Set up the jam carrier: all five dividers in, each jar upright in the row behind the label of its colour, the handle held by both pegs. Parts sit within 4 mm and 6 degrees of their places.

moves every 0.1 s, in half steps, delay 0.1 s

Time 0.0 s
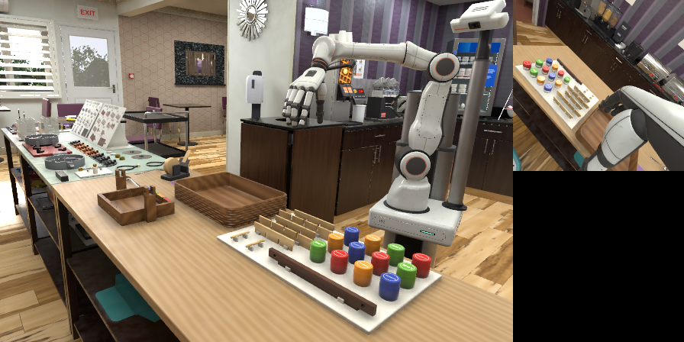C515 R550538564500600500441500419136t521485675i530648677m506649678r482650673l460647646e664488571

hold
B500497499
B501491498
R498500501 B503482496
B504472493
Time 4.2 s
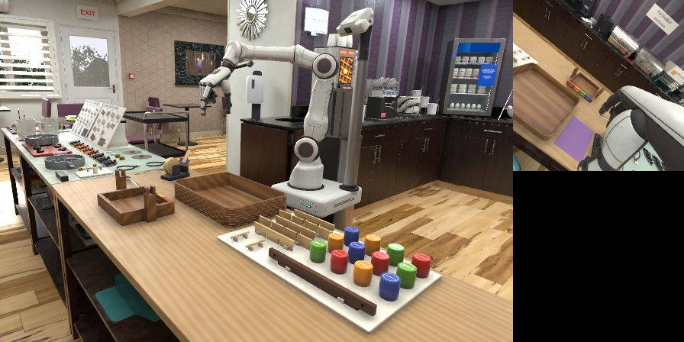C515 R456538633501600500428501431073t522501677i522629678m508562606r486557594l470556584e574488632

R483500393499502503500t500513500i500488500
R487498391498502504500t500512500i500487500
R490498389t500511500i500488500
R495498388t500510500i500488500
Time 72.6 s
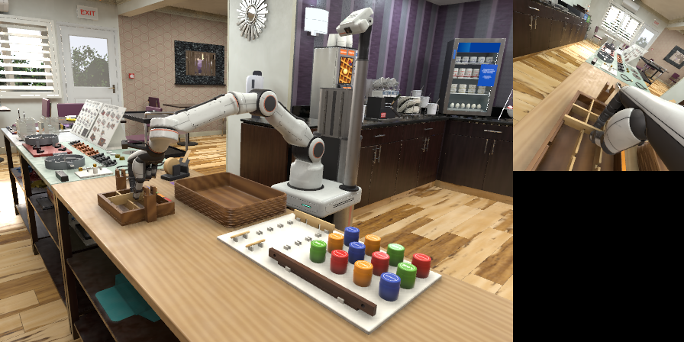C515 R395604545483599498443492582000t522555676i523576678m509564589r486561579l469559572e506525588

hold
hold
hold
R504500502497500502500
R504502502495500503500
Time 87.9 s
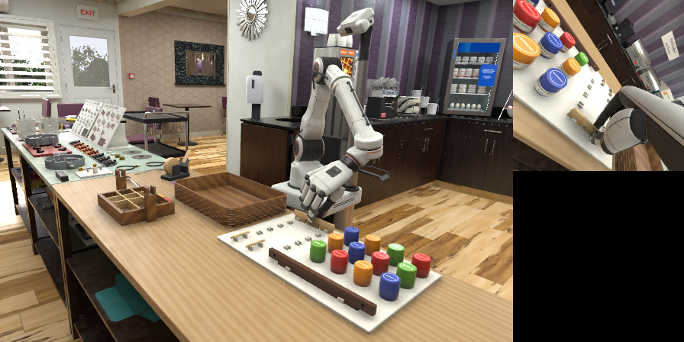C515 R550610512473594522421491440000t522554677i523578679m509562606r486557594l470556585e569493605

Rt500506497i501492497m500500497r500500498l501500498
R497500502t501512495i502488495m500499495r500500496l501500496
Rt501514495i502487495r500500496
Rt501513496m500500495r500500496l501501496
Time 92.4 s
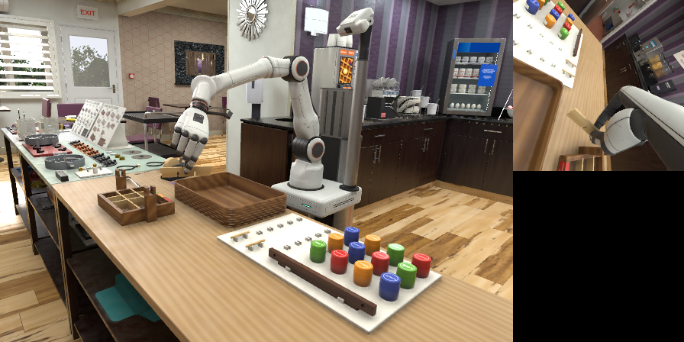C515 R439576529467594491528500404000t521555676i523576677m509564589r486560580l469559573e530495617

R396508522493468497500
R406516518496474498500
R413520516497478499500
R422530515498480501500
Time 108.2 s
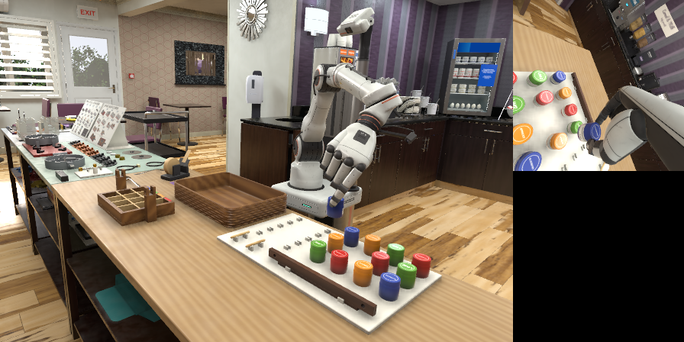C515 R548575469466593514459499409021t521537677i521595678m509564589r486561579l469559572e567498593

R386490566500512500500
R384494564503512501500
R386496563503514501500
R384498564501516502500
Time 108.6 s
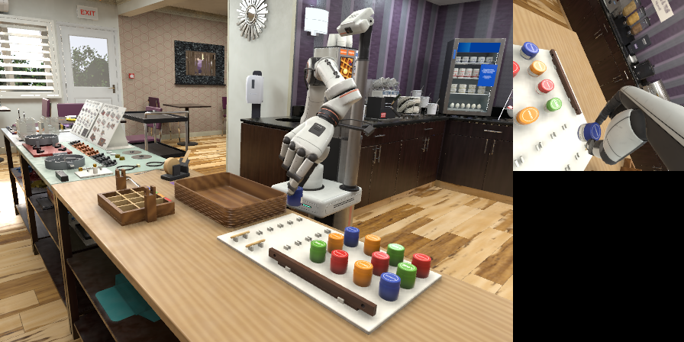C515 R523574482469593518450500413021t521537677i521595678m509564589r486561579l469559572e560493604

R386498566498516501500
R384496567498514501500
R386496566501514502500
R384496564501516502500
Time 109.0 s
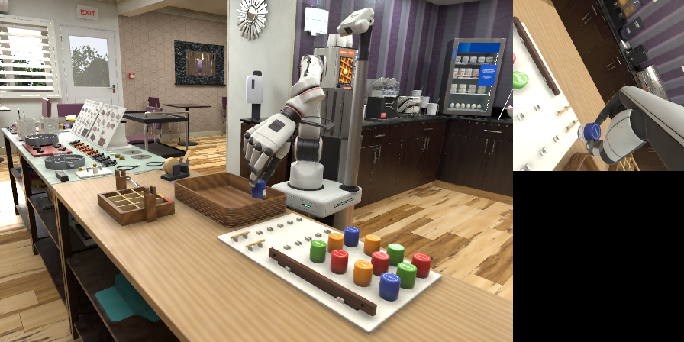C515 R498574496471594521441500419021t521537677i521595678m509564589r486561579l469559572e556491611

R383498565501518502500
R387498565501516502500
R384496567499516503500
R384496564499516503500
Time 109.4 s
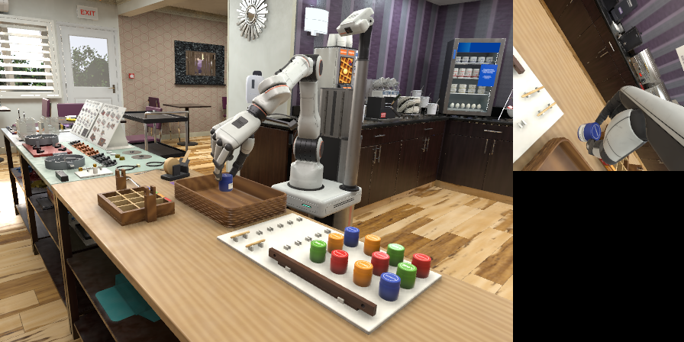C515 R473574510475594524431500427021t521537677i521595678m509564589r486561579l469559572e551491614

R383496565499516503500
R384498564501516502500
R384498564501516502500
R383498565499516503500
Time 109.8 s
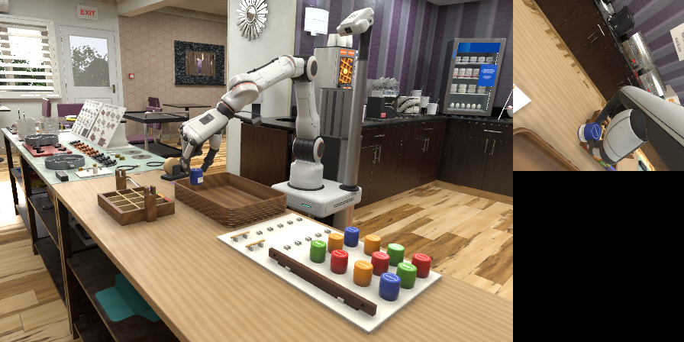C515 R447574524478594527423501436021t521537677i521595678m509564589r486561579l469559572e545492613

R387498565499514503500
R383496565499514503500
R383496565499514503500
R384500564499514503500
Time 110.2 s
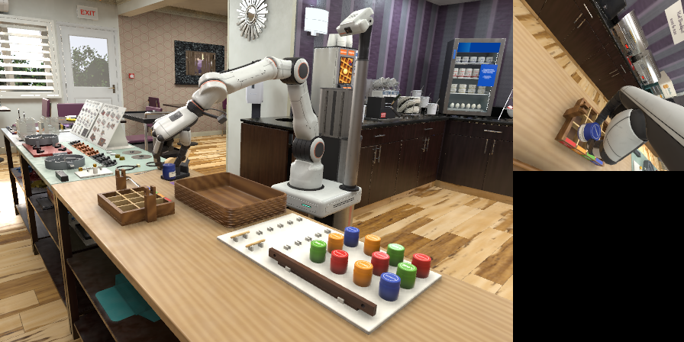C515 R422574538482594529417501445021t521537677i521595678m509564589r486561579l469559572e534495611

R384504564499512503500
R388512562500510504500
R390518561500510504500
R398530556499510503500
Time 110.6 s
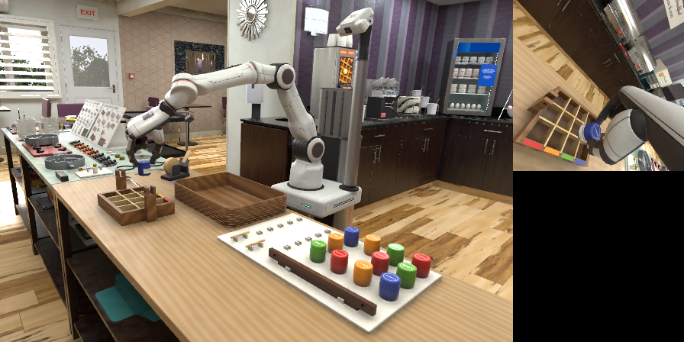C515 R397577552485594531412501453021t521537677i521595678m509564589r486561579l469559572e520502608

R411540550499508503500
R435550535500506504500
R460552522500504504500
R482544509
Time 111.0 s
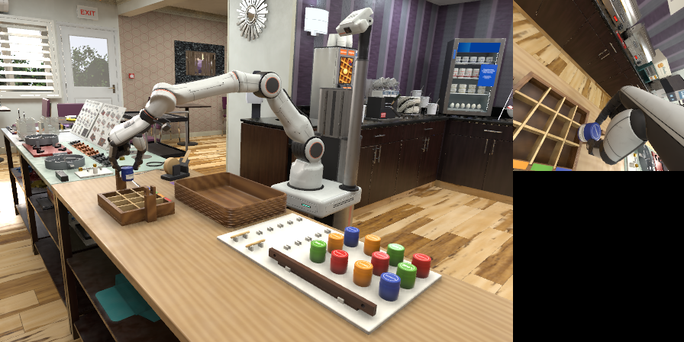C515 R382587560486594531410501457021t521537677i521595678m509564589r486561579l469559572e509510607

R492532502
R499514498499500503500
hold
hold
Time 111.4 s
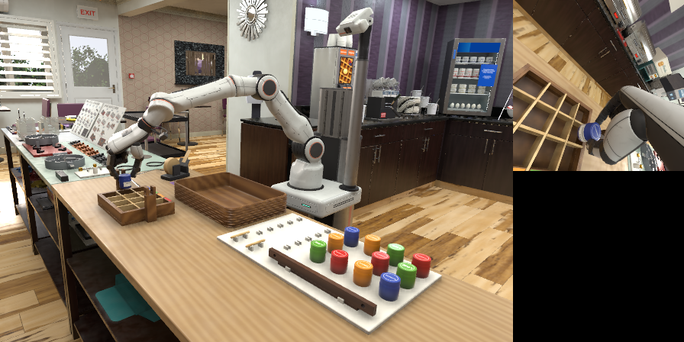C515 R381592561485594531409500458021t521537677i521595678m509564589r486561579l469559572e508511607

hold
R503498501
R503504501
R503512498
R505526497
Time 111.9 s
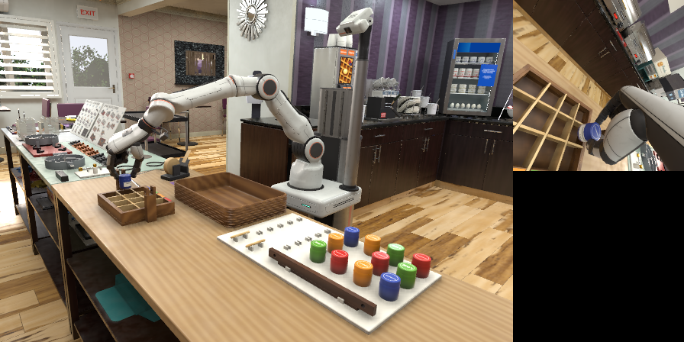C515 R381593561485594531409500458021t521537677i521595678m509564589r486561579l469559572e508511607

R503536498
R503540501
R501536502
R501524502
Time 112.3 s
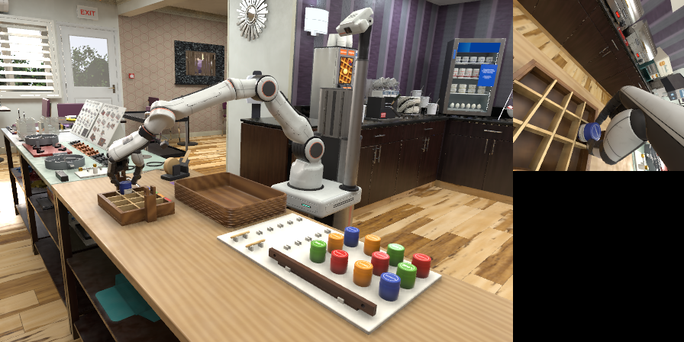C515 R381601560485594531409500458021t521537677i521595678m509564589r486561579l469559572e507513606

R501516502
R501506502t500505499i500495499
Rt500501500i500499500
Rt500499500i500501500
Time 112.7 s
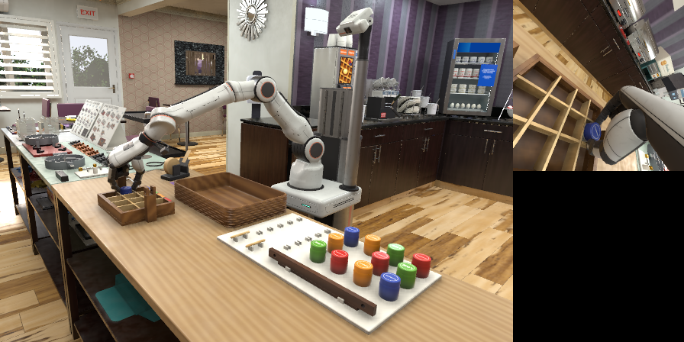C515 R381604560485594531409500458022t521536677i521595678m509564589r486561579l469559572e506513606

Rt500498500i500502500
Rt500498500i500502500
Rt500497500i500503500
Rt500497500i500504500m500499506r500498505l501498504
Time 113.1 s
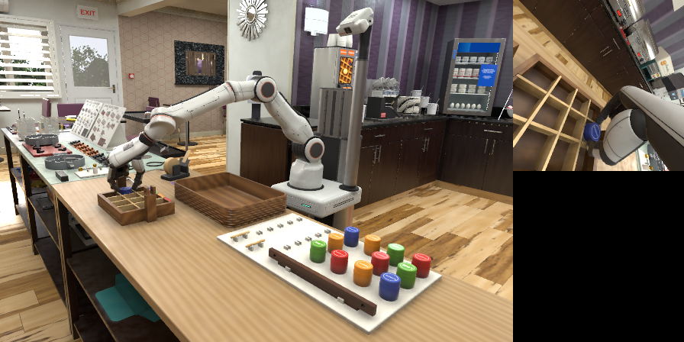C515 R381604560485594531409500457025t521534677i521598678m509564589r486561579l469559572e506513606

Rm500499508l500498504
Rm499500508r500496506l501497505
Rm499500508r500498507l501499506
Rm500499507r500499506l501499505
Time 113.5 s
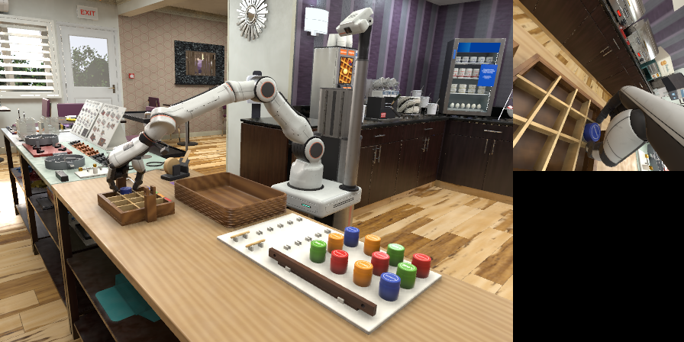C515 R381604560485594531409500457029t521532677i521601678m509563598r486557586l469556578e506513606

Rm500498505r500501505l501500505
Rm500500503r500500503
R503496501m500500502r500500503l500500502
Rl500500501
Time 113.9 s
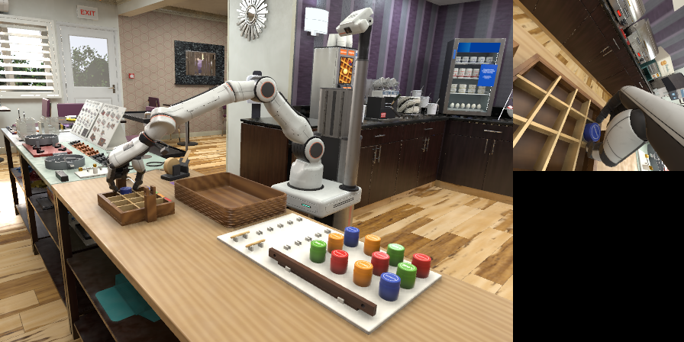C515 R381604560485594531409500458029t521531677i521602678m509561604r486557592l470556584e506513606

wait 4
R503498501
R504498500
hold
hold
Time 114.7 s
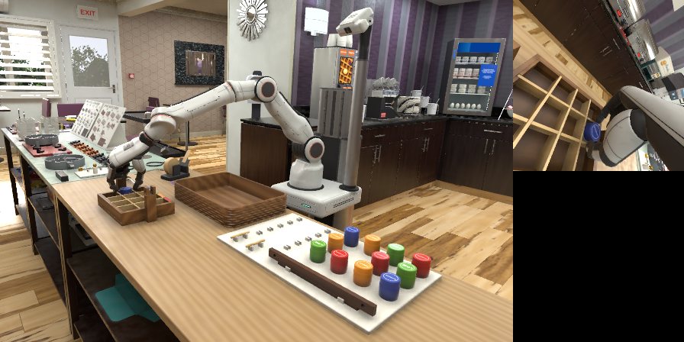C515 R382604560485594531409500458029t521531677i521602678m509561605r486557594l470556584e507513606

hold
R501478502
R506454499500502500500
R529428489498504501500
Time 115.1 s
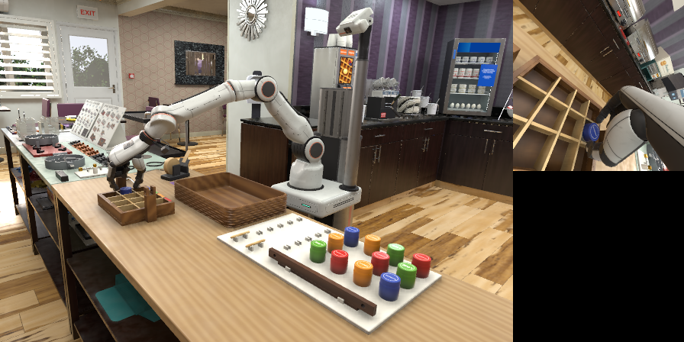C515 R382599560485594531409500458029t521531677i521602678m509561605r486557594l470556584e508512606

R556416477497506499500t500498500i500501500
R584428465497508499500
R605448457496508498500
R619468453496510498500
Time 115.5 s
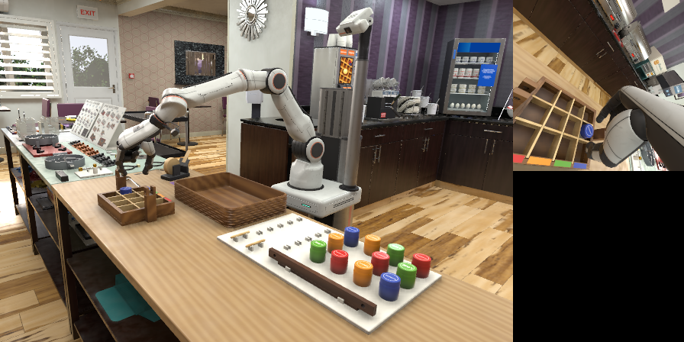C515 R399585553486595529407498463031t521530677i521603678m509561605r486557594l470556584e521502608

R623478452496512498500
R624490450495512496500
R622494451495512496500
R623498452495512496500
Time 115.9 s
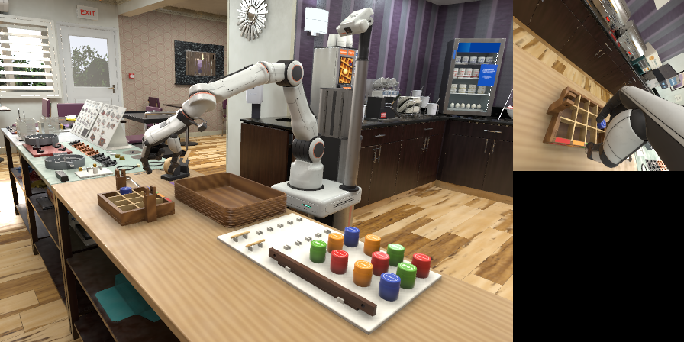C515 R425582542488596525404496471031t521530677i521603678m509561605r486557594l470556584e535496610

R625500451493514497500
R622500451493514497500
R622500451494514494500
R620500454494514494500
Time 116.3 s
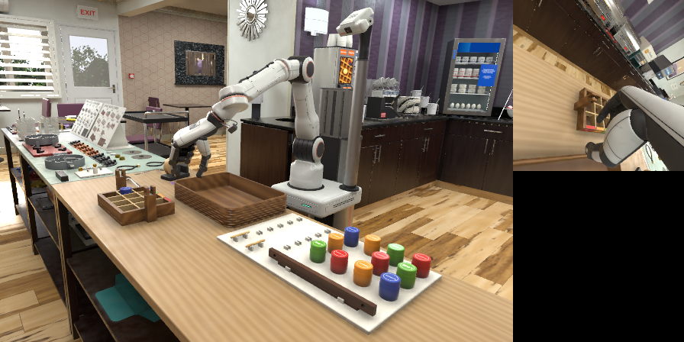C515 R451581531491597521402495481031t521530677i521603678m509561605r486557594l470556584e545492611

R623502452492514495500
R620500454493514497500
R619500453495514496500
R621500452494516494500
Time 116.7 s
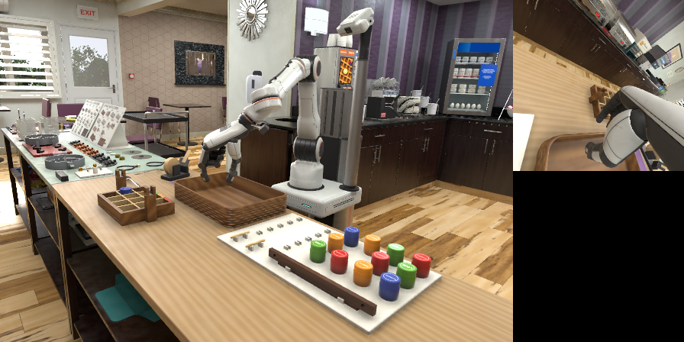C515 R477582521494599516400495492031t521530677i521603678m509561605r486557594l470556584e552492611

R623500452492516495500
R622500453492514495500
R623502452492514495500
R622502451495514496500
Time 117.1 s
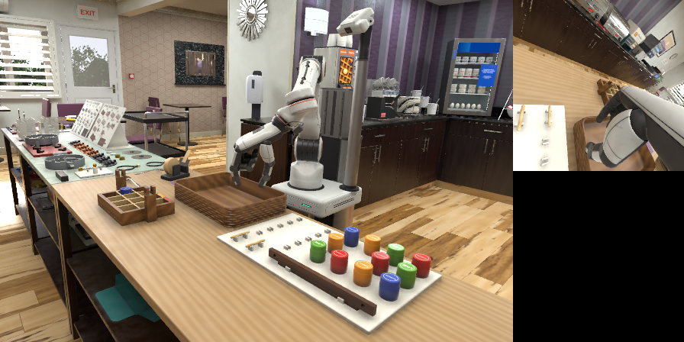C515 R504582510496599510400496504031t521530677i521603678m509561605r486557594l470556584e557493606

R621500452495512496500
R621500452492512495500
R622502453492512495500
R620504454495512496500
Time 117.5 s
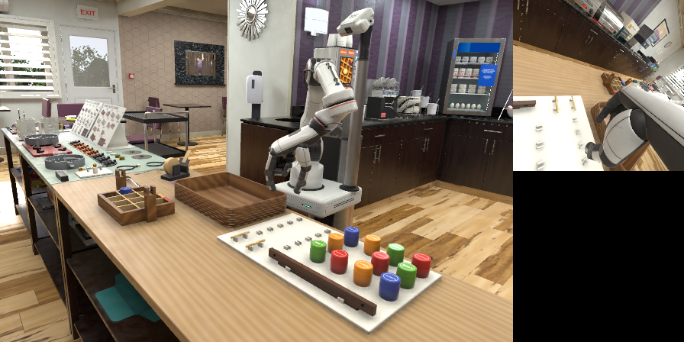C515 R530582499498600505401497513031t521530677i521603678m509561605r486557594l470556584e563496597

R623504452495512496500
R621510452493510497500
R617518454493508497500
R607530460495508496500
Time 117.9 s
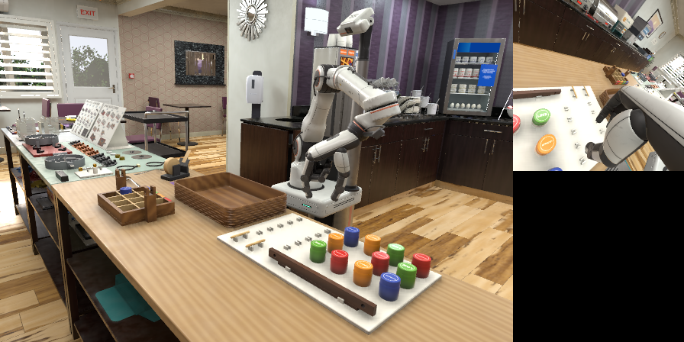C515 R556584489498600501402498521031t521530677i521603678m509561605r486557594l470556584e571503586

R595540463496506498500
R568550472496504498500
R543554485498504497500
R522546494
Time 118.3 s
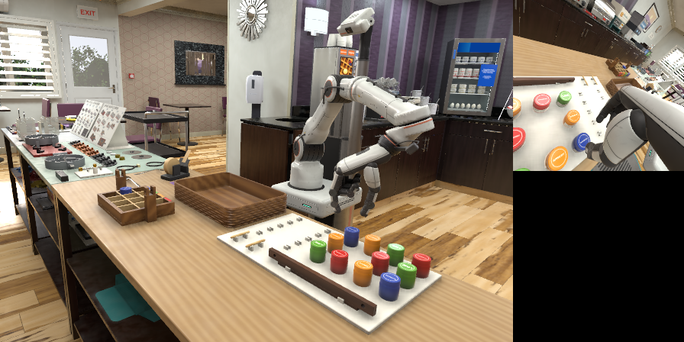C515 R572594482499600500403499526031t521530677i521603678m509561605r486557594l470556584e578511577

R508532498498500497500
R501516502
hold
hold
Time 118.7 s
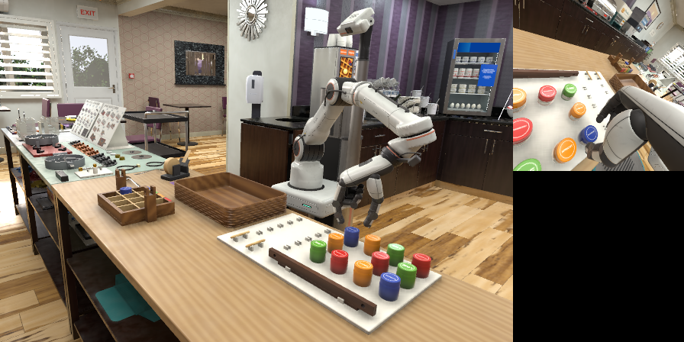C515 R573598482500600499403500526031t521530677i521603678m509561605r486557594l470556584e578512576

hold
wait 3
R497498502
hold
hold
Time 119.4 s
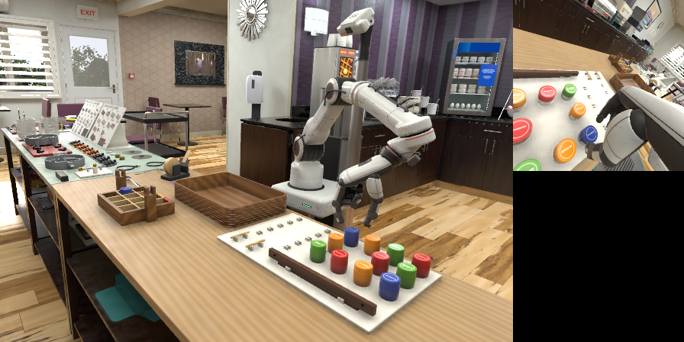C515 R573598482500600499403500526031t521530677i521603678m509561605r486557594l470556584e578512576

hold
R499510503
R499520503
R499526503
R499522503500502500500t500502500i500499500
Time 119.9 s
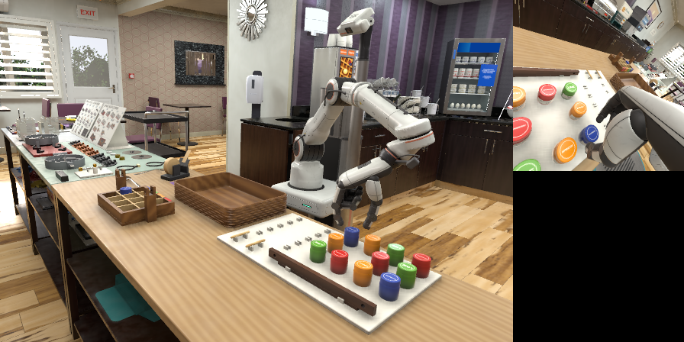C515 R573601482500600499403500526031t521530677i521603678m509561605r486557594l470556584e578513575

R499518503
R499512503
hold
hold
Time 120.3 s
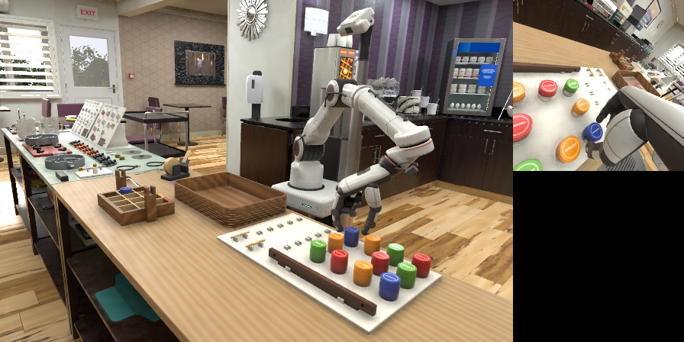C515 R573605482500600499404500527029t521531677i521602678m509561605r486557594l470556584e579514575

hold
Rt500505500i500494500
hold
Rt500505500i500494500
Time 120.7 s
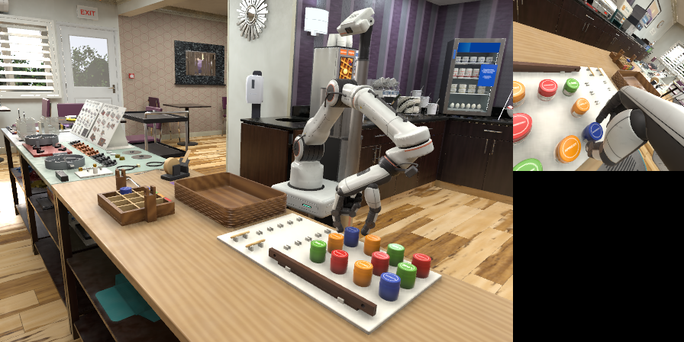C515 R573605482500600499404500527023t521535677i522598678m509561605r486557594l470556584e579514575

Rt501500500i500498500
Rt500503499i500494498m500500499r500500499
Rt501509498i501489497m500500496r500500496l500501497
Rt501514497i502485496m500500495l501501496
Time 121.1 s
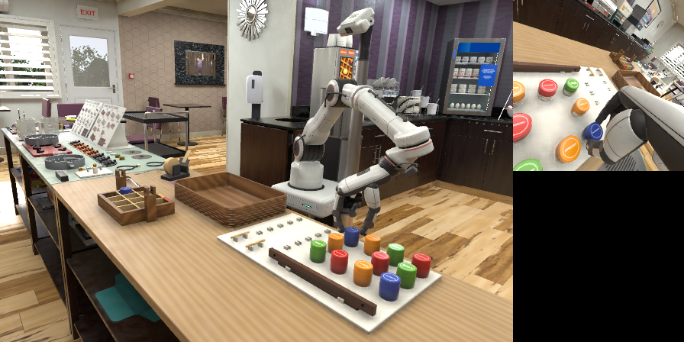C515 R573605482500600499404500527021t521536676i522595678m509562603r486557592l470556584e579514575

Rt501514497m500500495r500500496
R501494502t501515497m500500495r500500496l501501497
R501488502m500500496r500500496l501501497
R499478503m500500496r500501496l500501497
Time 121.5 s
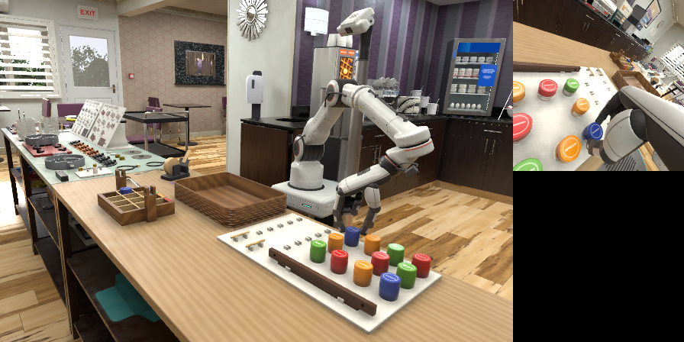C515 R573604482500600499404500527020t521537676i522595678m509562597r486557587l470557579e579513575

R498464501m500500496r500501496l500501497
R498452501m500500496r500501496l500501497
R499444503t501514497m500501496r499501496l500501497
R499448503
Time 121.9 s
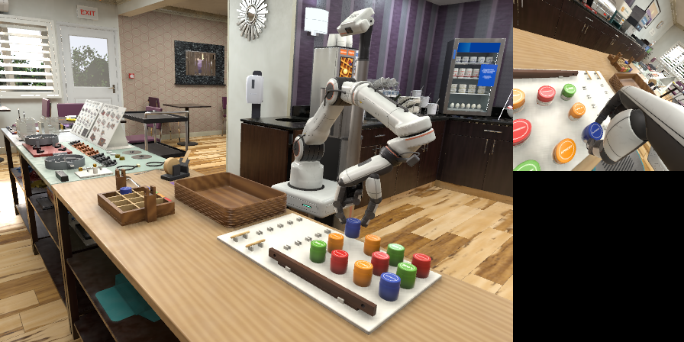C515 R573595482500600499404500527020t521537676i522595678m509562592r486558582l470559575e578511577

R500458500m500502498r499502498l500501498
R500474500
hold
Rm500500499r500502499l500500499
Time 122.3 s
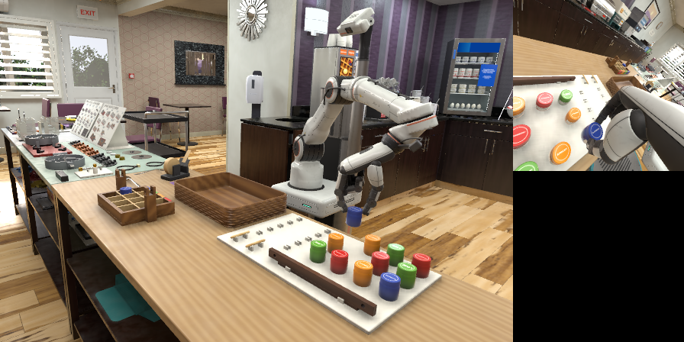C515 R573589482500600499404500527021t521537676i522595678m509564590r485560580l469560573e578511577

R499498503
hold
R498488504
R494470506
R475448513500502500500
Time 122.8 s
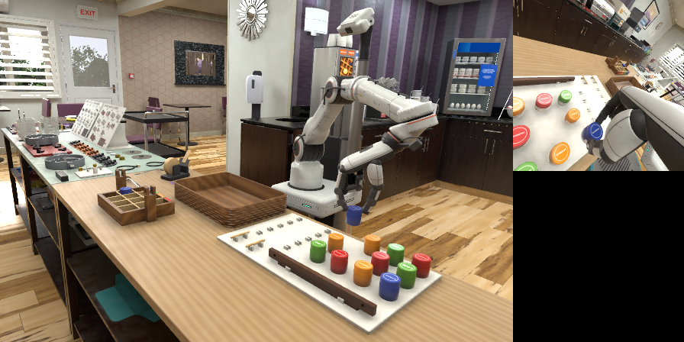C515 R572587482500600499404500527021t521537676i522595678m509564589r486561579l468560572e578510578

R449434527500504500500
R421438539500504500500
R404452550500506500500
R391466555500506500500
